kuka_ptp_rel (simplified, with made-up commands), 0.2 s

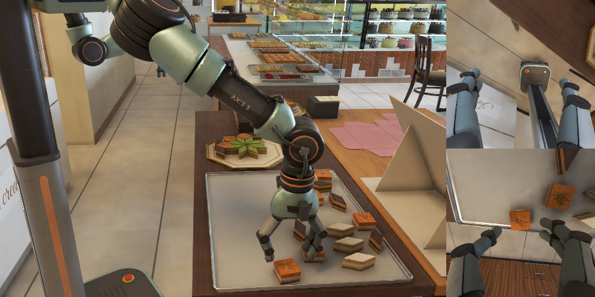R joints -22 60 54 79 -55 -18, 221 -698 68, 0 0 -100, 94 -35 0, 63, tips 0 -40 146, 12 40 147, -12 40 147. L joints 7 -4 108 -5 -115 89, 436 219 202, 0 0 -100, 0 -100 0, 126, tips 0 75 145, 12 -74 147, -12 -74 147. Torso joints 945. Base. Camera -217 -1104 546, 52 75 -41, 83 -56 1

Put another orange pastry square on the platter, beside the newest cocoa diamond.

R: PTP_REL {A1 5.56, A2 -4.01, A3 -5.70, A4 -4.16, A5 -0.29, A6 -3.43}
R: GRIP(40.0)
R: SET_thumb({thumb_x 0.0, thumb_y 6.0, thumb_z 0.0})
R: SET_index({index_x 0.0, index_y -6.0, index_z 0.0})
R: SET_middle({middle_x 0.0, middle_y -6.0, middle_z 0.0})
L: PTP_REL {A1 -0.05, A2 0.15, A3 0.02, A4 0.20, A5 0.04, A6 0.06}
